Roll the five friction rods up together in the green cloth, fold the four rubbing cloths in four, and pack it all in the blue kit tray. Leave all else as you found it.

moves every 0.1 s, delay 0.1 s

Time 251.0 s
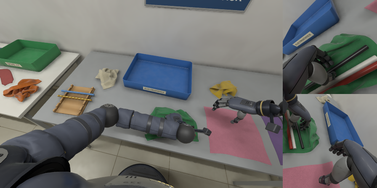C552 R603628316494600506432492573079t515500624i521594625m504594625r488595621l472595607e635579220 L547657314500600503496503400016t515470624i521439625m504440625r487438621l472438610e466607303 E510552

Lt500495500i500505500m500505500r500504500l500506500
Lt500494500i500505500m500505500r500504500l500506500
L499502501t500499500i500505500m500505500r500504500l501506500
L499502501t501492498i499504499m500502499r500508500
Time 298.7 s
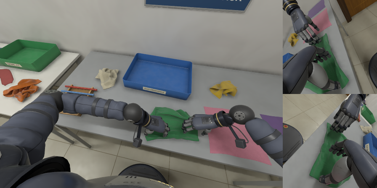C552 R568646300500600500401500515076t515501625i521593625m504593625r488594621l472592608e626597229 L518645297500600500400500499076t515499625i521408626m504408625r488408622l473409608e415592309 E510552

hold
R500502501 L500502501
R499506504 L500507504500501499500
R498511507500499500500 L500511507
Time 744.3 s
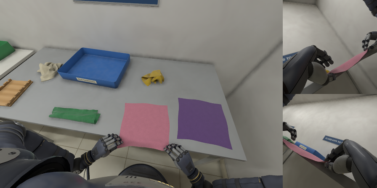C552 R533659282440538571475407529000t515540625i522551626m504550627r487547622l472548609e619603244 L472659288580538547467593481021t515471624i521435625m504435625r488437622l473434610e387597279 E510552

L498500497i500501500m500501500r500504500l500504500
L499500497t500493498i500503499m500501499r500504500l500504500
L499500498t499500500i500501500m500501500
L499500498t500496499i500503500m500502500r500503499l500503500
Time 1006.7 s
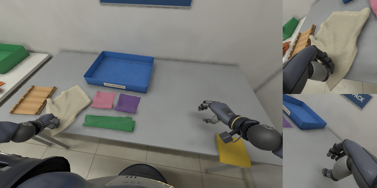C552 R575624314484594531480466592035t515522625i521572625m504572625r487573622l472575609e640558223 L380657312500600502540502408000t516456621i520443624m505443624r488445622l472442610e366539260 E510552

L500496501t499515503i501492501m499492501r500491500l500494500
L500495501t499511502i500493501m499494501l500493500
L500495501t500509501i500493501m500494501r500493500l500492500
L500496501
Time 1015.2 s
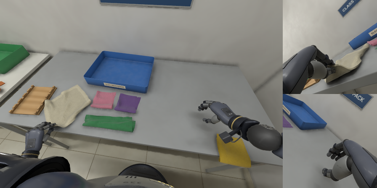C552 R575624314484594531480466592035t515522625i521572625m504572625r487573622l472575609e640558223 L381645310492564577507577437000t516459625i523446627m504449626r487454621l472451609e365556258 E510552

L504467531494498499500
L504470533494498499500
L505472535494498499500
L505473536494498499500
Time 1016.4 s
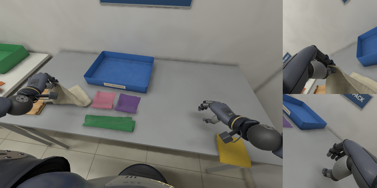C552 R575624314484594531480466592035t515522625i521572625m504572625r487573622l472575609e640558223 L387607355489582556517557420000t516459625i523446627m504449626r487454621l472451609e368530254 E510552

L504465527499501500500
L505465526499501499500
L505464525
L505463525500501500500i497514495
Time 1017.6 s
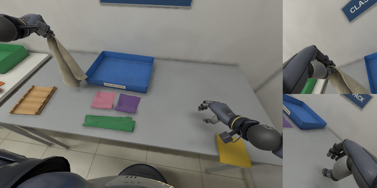C552 R575624314484594531480466592035t515522625i521572625m504572625r487573622l472575609e640558223 L395560387494585553511553416000t516460625i523447626m504449626r487454621l472451609e386501269 E510552

L515484507501507500500
L504494502
L499499500
hold
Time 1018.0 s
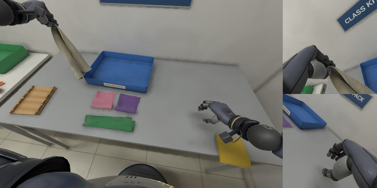C552 R575624314484594531480466592035t515522625i521572625m504572625r487573622l472575609e640558223 L401554390498584554504554416000t516460625i523447626m504449626r487454621l472451609e388499270 E510552

hold
hold
hold
L517493502501504500500
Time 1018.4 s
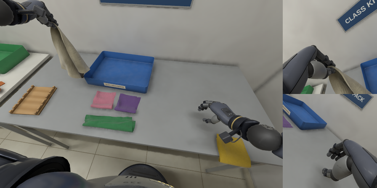C552 R575624314484594531480466592035t515522625i521572625m504572625r487573622l472575609e640558223 L401554390498584554504554416000t516460625i523447626m504449626r487454621l472451609e388499270 E510552

L535487503502508500500
L543486503502509500500
L543488502501508500500
L543490500501508499500
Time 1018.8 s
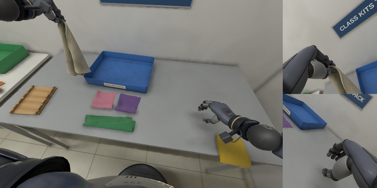C552 R575624314484594531480466592035t515522625i521572625m504572625r487573622l472575609e640558223 L415549391503583556495556417000t516460625i523447626m504449626r487454621l472451609e392497272 E510552

L542491499501508499500
L542492498501508500500
L543493498501508500500
L544494497501507499500e510496509
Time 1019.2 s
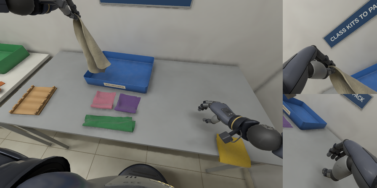C552 R575624314484594531480466592035t515522625i521572625m504572625r487573622l472575609e640558223 L435545391510582556485557419000t516460625i523447626m504449626r487454621l472451609e396495275 E510552

L543495497502507499500e510497509
L543496496502509500500e508499510
L542498494501509500500e507501511
L542500493500508500500e507501512
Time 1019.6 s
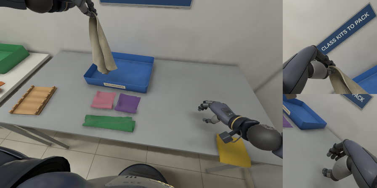C552 R575624314484594531480466592035t515522625i521572625m504572625r487573622l472575609e640558223 L453544389517581556476558422000t516460625i523447626m504449626r487454621l472451609e400494280 E510552

L543501492500508500500e505505514
L544502490500509500500e501510515
L542503489500509499500e499513517
L540504488500508499500e499514518
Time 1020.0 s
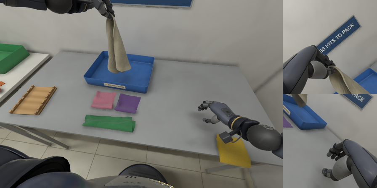C552 R575624314484594531480466592035t515522625i521572625m504572625r487573622l472575609e640557223 L473544385524581553466558426000t516460625i523447626m504449625r487454621l472451609e401497286 E510552

L539505487500508500500e501515519
L540507485500508500500e505514518
L541508484500508500500e507513519
L540509483500508500500e508513519
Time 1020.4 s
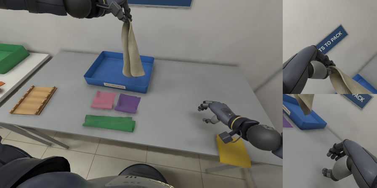C552 R575624314484594531480466592035t515522625i521572625m504572625r487573622l472575609e640557223 L491547379530581550458558430000t516460625i523447626m504450625r487454621l472451609e403502294 E510552

L539509483500508500500e511510518
L537511482500507500500
L537512480500507500500
L537513479499508500500
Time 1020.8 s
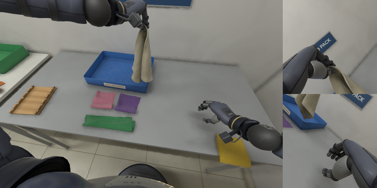C552 R575624314484594531480466592035t515522625i521572625m504572625r487573622l472575609e640558223 L508551372535582546450558435000t516460625i523447626m504450625r487454621l472451609e409506302 E510552

L536514479499508499500
L535515478500507499500e514517520
L533516479500506500500e509529524
L524512484500505500500e506532521
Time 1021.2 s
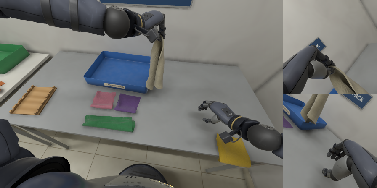C552 R575624314484594531480466592035t515522625i521572625m504572625r487573622l472575609e640558223 L524558362540582542444558441000t516460625i523447626m504450625r487454621l472451609e416513310 E510552

L514508490500504500500e502525514
L506503495e500514507
Le500506503
hold
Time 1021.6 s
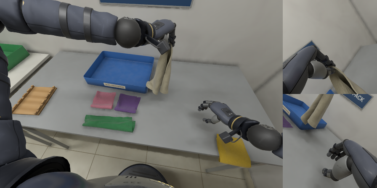C552 R575624314484594531480466592035t515522625i521572625m504572625r487573622l472575609e640558223 L530561358541582540441557443000t516460625i523447626m504450625r487454621l472451609e416520314 E510552

hold
hold
hold
hold
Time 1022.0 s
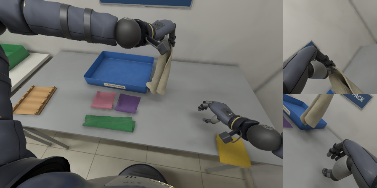C552 R575624314484594531480466592035t515522625i521572625m504572625r487573622l472575609e640558223 L530561358541582540441557443000t516460625i523447626m504450625r487454621l472451609e416520314 E510552

hold
hold
L500500500
hold
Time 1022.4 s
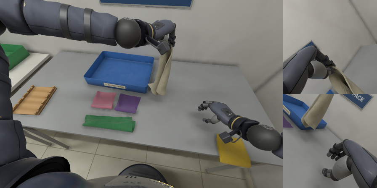C552 R575624314484594531480466592035t515522625i521572625m504572625r487573622l472575609e640558223 L530561358541582540441557443000t516460625i523447626m504450625r487454621l472451609e416520314 E510552

hold
hold
hold
hold
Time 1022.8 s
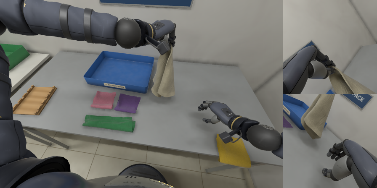C552 R575624314484594531480466592035t515522625i521572625m504572625r487573622l472575609e640558223 L530561358541582540441557443000t516460625i523447626m504450625r487454621l472451609e416520314 E510552

hold
hold
hold
hold
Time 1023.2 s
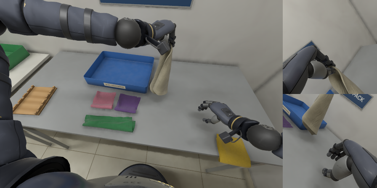C552 R575624314484594531480466592035t515522625i521572625m504572625r487573622l472575609e640558223 L530561358541582540441557443000t516460625i523447626m504450625r487454621l472451609e416520314 E510552

hold
hold
hold
hold
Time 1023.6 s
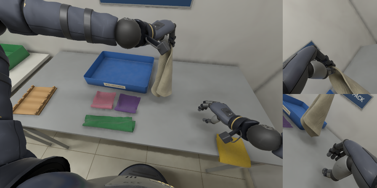C552 R575624314484594531480466592035t515522625i521572625m504572625r487573622l472575609e640558223 L530561358541582540441557443000t516460625i523447626m504450625r487454621l472451609e416520314 E510552

hold
hold
hold
hold
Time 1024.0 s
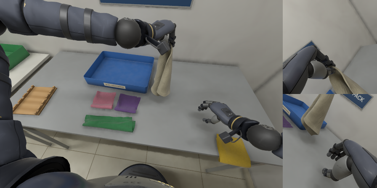C552 R575624314484594531480466592035t515522625i521572625m504572625r487573622l472575609e640558223 L530561358541582540441557443000t516460625i523447626m504450625r487454621l472451609e416520314 E510552

hold
hold
hold
hold
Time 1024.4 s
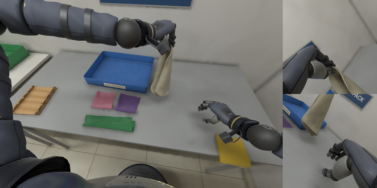C552 R575624314484594531480466592035t515522625i521572625m504572625r487573622l472575609e640558223 L530561358541582540441557443000t516460625i523447626m504450625r487454621l472451609e416520314 E510552

hold
hold
hold
hold
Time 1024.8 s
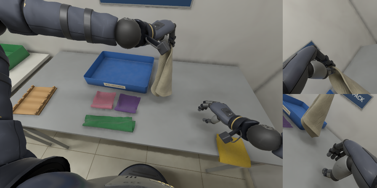C552 R575624314484594531480466592035t515522625i521572625m504572625r487573622l472575609e640558223 L530561358541582540441557443000t516460625i523447626m504450625r487454621l472451609e416520314 E510552

hold
hold
hold
hold
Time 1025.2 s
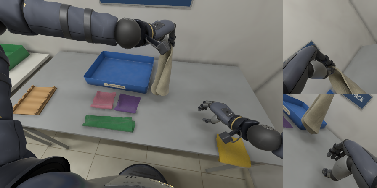C552 R575624314484594531480466592035t515522625i521572625m504572625r487573622l472575609e640558223 L530561358541582540441557443000t516460625i523447626m504450625r487454621l472451609e416520314 E510552

hold
hold
hold
hold
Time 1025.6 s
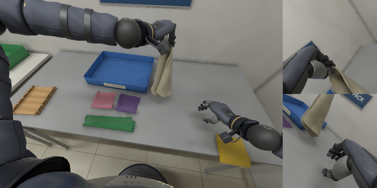C552 R575624314484594531480466592035t515522625i521572625m504572625r487573622l472575609e640558223 L530561358541582540441557443000t516460625i523447626m504450625r487454621l472451609e416520314 E510552

hold
hold
hold
hold
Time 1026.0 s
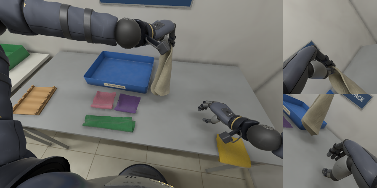C552 R575624314484594531480466592035t515522625i521572625m504572625r487573622l472575609e640558223 L530561358541582540441557443000t516460625i523447626m504450625r487454621l472451609e416520314 E510552

hold
hold
hold
hold
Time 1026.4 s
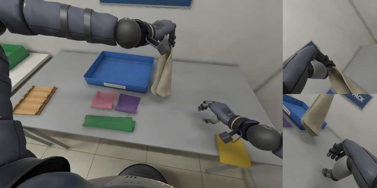C552 R575624314484594531480466592035t515522625i521572625m504572625r487573622l472575609e640558223 L530561358541582540441557443000t516460625i523447626m504450625r487454621l472451609e416520314 E510552

hold
hold
hold
hold
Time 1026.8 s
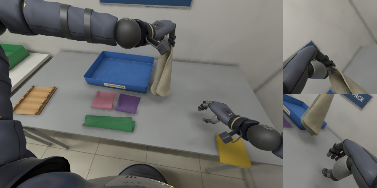C552 R575624314484594531480466592035t515522625i521572625m504572625r487573622l472575609e640558223 L530561358541582540441557443000t516460625i523447626m504450625r487454621l472451609e416520314 E510552

hold
hold
hold
hold
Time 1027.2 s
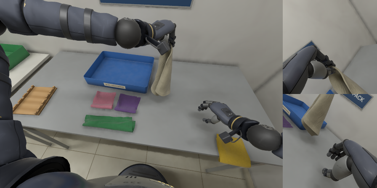C552 R575624314484594531480466592035t515522625i521572625m504572625r487573622l472575609e640558223 L530561358541582540441557443000t516460625i523447626m504450625r487454621l472451609e416520314 E510552

hold
hold
hold
hold
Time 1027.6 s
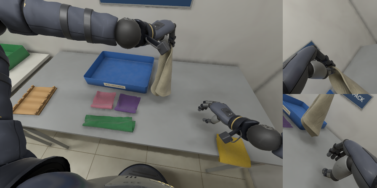C552 R575624314484594531480466592035t515522625i521572625m504572625r487573622l472575609e640558223 L530561358541582540441557443000t516460625i523447626m504450625r487454621l472451609e416520314 E510552

hold
hold
hold
hold
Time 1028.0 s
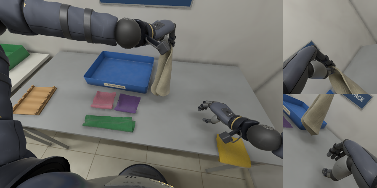C552 R575624314484594531480466592035t515522625i521572625m504572625r487573622l472575609e640558223 L530561358541582540441557443000t516460625i523447626m504450625r487454621l472451609e416520314 E510552

hold
hold
hold
hold
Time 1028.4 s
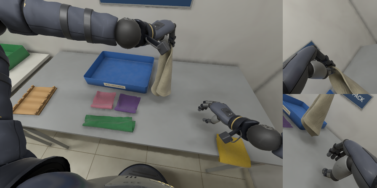C552 R575624314484594531480466592035t515522625i521572625m504572625r487573622l472575609e640558223 L530561358541582540441557443000t516460625i523447626m504450625r487454621l472451609e416520314 E510552

hold
hold
hold
hold
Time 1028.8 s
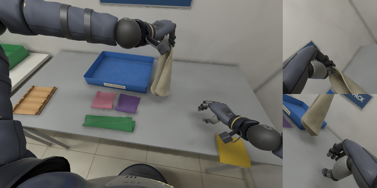C552 R575624314484594531480466592035t515522625i521572625m504572625r487573622l472575609e640558223 L530561358541582540441557443000t516460625i523447626m504450625r487454621l472451609e416520314 E510552

hold
hold
L499499500
L497498502500499500500
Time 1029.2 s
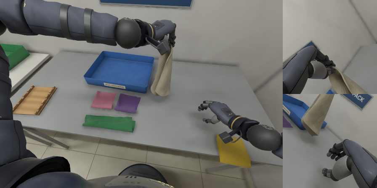C552 R575624314484594531480466592035t515522625i521572625m504572625r487573622l472575609e640558223 L530561358541582540441557443000t516460625i523447626m504450625r487454621l472451609e416520314 E510552

L493497504500498500500
L489496506500498500500
L485494508500497500500e491492492
L481492510500496500500e490490490
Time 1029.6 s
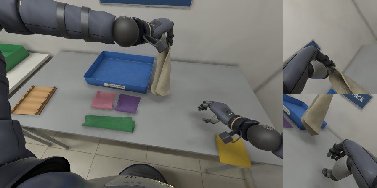C552 R575624314484594531480466592035t515522625i521572625m504572625r487573622l472575609e640558223 L526560361540582541443557442000t516460625i523447626m504450625r487454621l472451609e414518312 E510552

L479491511500495500500e488488488
L476490512499495500500
L473488512499494501500
L470486513500494501500e486487483
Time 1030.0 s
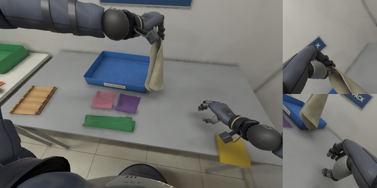C552 R575624314484594531480466592035t515522625i521572625m504572625r487573622l472575609e640558223 L516555366537582543447557437000t516460625i523447626m504450625r487454621l472451609e408514307 E510552

L468484512500493500500e486485481
L465483512500492500500e485485479
L464482511500492501500e486485478
L462481511500492501500e486486476
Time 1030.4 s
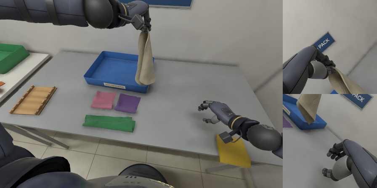C552 R575624314484594531480466592035t515522625i521572625m504572625r487573622l472575609e640558223 L501549371532582547454557432000t516460625i523447626m504450625r487454621l472451609e402508298 E510552

L459480510500491500500e486486474
L457480508499490500500e486486472
L456479506499490501500e487486471
L454478504500490501500e488487470
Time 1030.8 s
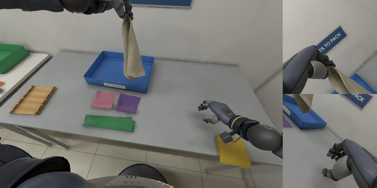C552 R575624314484594531480466592035t515522625i521572625m504572625r487573622l472575609e640558223 L483540375525583550464556426000t516460625i523447626m504450625r487454621l472451609e396502286 E510552

L452478502500490501500e488488468
L449478500499489501500e488490467
L446478497499488501500e489492466
L444479494500488500500e489494464
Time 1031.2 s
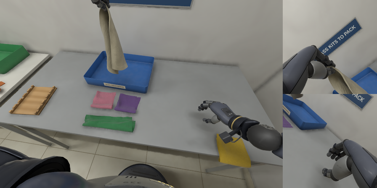C552 R575624314484594531480466592035t515522625i521572625m504572625r487573622l472575609e640558223 L461531376516583553475555421000t516460625i523447626m504449625r487454621l472451609e390498271 E510552

L442481491500488500500e489497464
L441484488499487501500e488500464
L440487485499487501500e488503465
L440492482499488501500e487508465
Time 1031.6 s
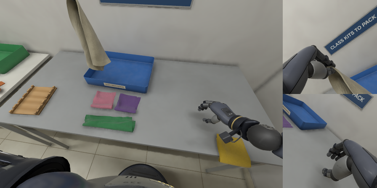C552 R575624314484594531480466592035t515522625i521572625m504572625r487573622l472575609e640557223 L435523372506584555490555417000t516460625i523447626m504449626r487454621l472451609e384498256 E510552

L442497480499489501500e484514467
L447504478499490501500e481523471
L456512479498493500500e476535480
L469518483498496500500e473548492
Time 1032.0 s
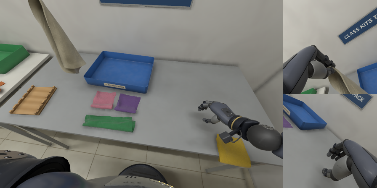C552 R575624314484594531480466592035t515522625i521572625m504572625r487573622l472575609e640558223 L411523362498584554503554416000t516460625i523447626m504449626r487454621l472451609e376509243 E510552

L481519490499497501500e474554505
L490519496499498501500e479555516
L496517499e485552521
L500515500499499501500e490544519
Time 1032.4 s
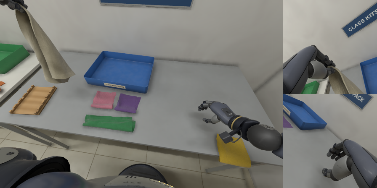C552 R575624314484594531480466592035t515522625i521572625m504572625r487573622l472575609e640558223 L403531358497585553506553415000t516460625i523447626m504449626r487454621l472451609e366533248 E510552

L502512500e495532516
L503511501e498522513
L505511501e499517510
L508511502499501500500e499514510
